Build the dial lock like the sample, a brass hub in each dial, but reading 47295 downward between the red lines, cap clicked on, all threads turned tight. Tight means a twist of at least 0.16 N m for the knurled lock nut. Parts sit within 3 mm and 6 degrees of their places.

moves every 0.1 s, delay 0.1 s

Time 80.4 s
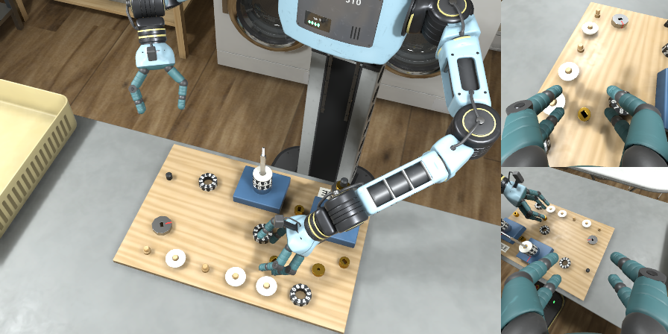C552 R451711454511575435401500483071t519456631i519544631m481544631r481456631e440710555 L513758388435575496494500600061t519539631i519461631m481461631r481539631e613699429

R501499501
hold
hold
hold
hold
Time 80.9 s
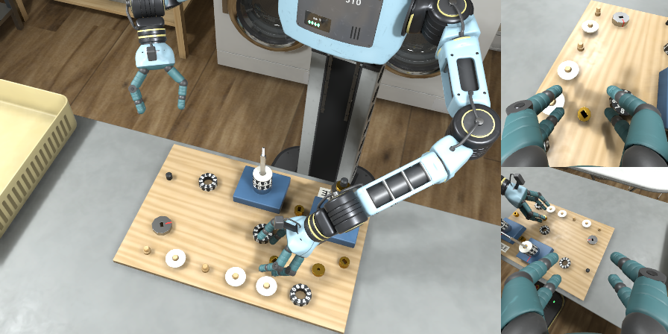C552 R451711454511575435401500483071t519456631i519544631m481544631r481456631e440710555 L513759389435575496494500600061t519539631i519461631m481461631r481539631e613699429

L502499501
L502498502
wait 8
L501502500t500495500i500505500m500505500r500495500
L501505500500499500500t500488500i500512500m500512500r500488500
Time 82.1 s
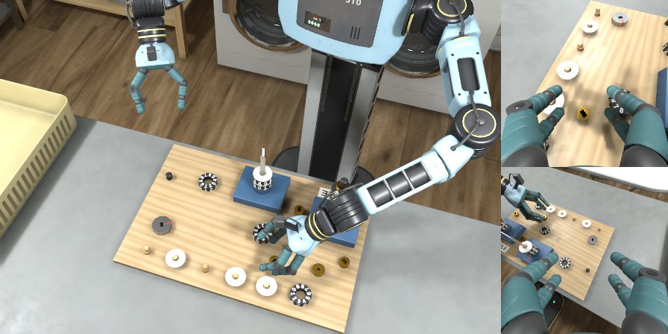C552 R451711454511575435401500483071t519456631i519544631m481544631r481456631e440710555 L513758389435575496494500600061t519539631i519461631m481461631r481539631e614699429

L502510501t500488500i500512500m500512500r500488500
L502512501t500488500i500512500m500512500r500488500
L502512501t500488500i500512500m500512500r500488500
L501510501t500488500i500512500m500512500r500488500
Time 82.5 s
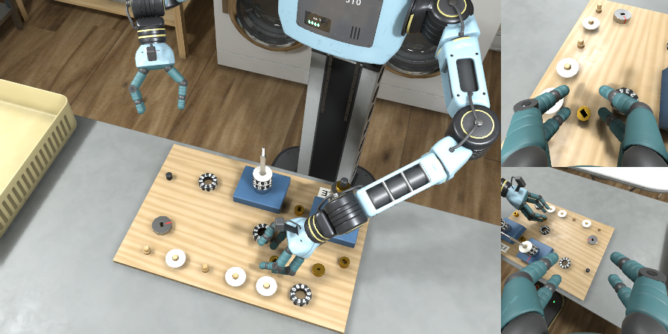C552 R451711454511575435401500483071t519456631i519544631m481544631r481456631e440710555 L513761389435576496493500600038t519526631i519472631m481472631r481528631e613700429

Lt500497499i500504499m500504499r500496499
Lt500491497i500514496m500514496r500486496
Lt500486494i500522490m500523490r500477490
Lt500481491i500528486m500529485r500471485
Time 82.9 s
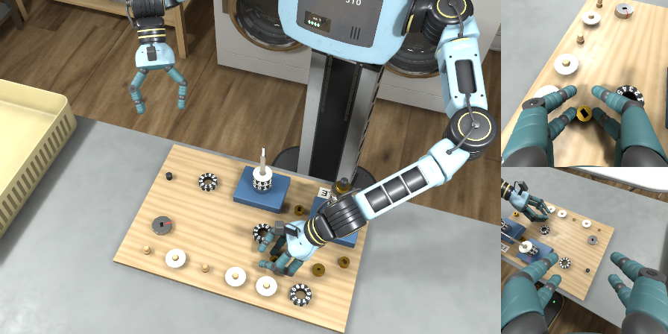C552 R451711454511575435401500483071t519456631i519544631m481544631r481456631e440710555 L513764389435576496493500600018t519517630i519483630m481482630r481518631e613701429

R501500501 Lt500487494i500520489m500528486
Lt500494498i500509496m500523489r500476489
L501494501t500502501i500499501m500514495r500486495
L501488501t500508503i500490504m500504499r500496499
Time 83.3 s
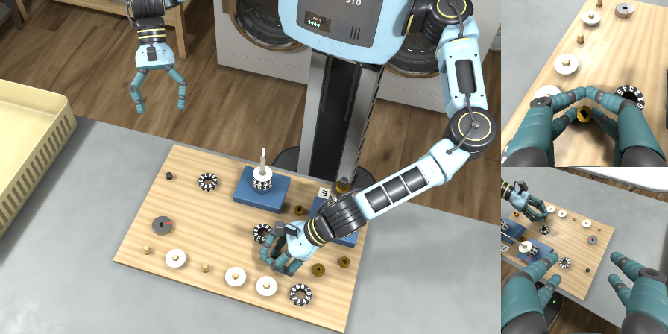C552 R451711454511575435401500483071t519456631i519544631m481544631r481456631e440710555 L513764389435576496493500600000t519507627i519496626m481483630r481516630e613701429

L501481502499503500500t500509503i500488504m500502499r500498499e501489497
L500474505499507500500t500504501i500494502m500506498r500493498
L498465512500513500500t500494497i500508496m500517493r500483493
L497457518500517500500t500485493i500520489m500526487r500473487
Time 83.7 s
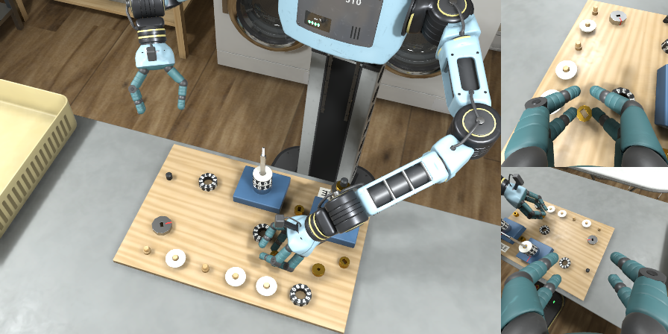C552 R451711454511575435401500483071t519456631i519544631m481544631r481456631e440710555 L513757390435576498498501600011t519514630i519487629m481482630r481518631e614698429

L496452525501521500500t500486494i500521489m500528486r500472486
L495450529500523500500i500514493
L495450533501524500500t500498499i500504498m500520491r500481491
L495451536500525500500t500504502i500495503m500510497r500490497
